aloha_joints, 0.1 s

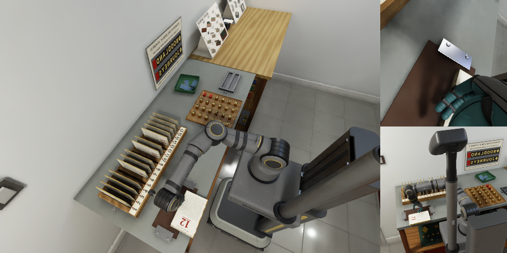R joints -3 76 82 84 108 -96 15, 375 331 34, 14 38 -91, -31 -86 -41, 21, tips 13 22 104, 17 57 105, 4 55 105. Torso joints 576. Base. Camera 204 453 887, 28 -52 -81, -90 -43 -4
[-0.053, 1.335, 1.435, 1.469, 1.880, -1.681, 0.267, 0.26, 0.013, 0.022, 0.104, 0.017, 0.057, 0.105, 0.004, 0.055, 0.105, 0.576, 0.000, 0.000, 0.000]

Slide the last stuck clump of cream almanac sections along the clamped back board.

[-0.013, 1.308, 1.462, 1.590, 1.896, -1.652, 0.365, 0.28, 0.013, 0.023, 0.104, 0.018, 0.056, 0.105, 0.003, 0.058, 0.106, 0.576, 0.000, 0.000, 0.000]
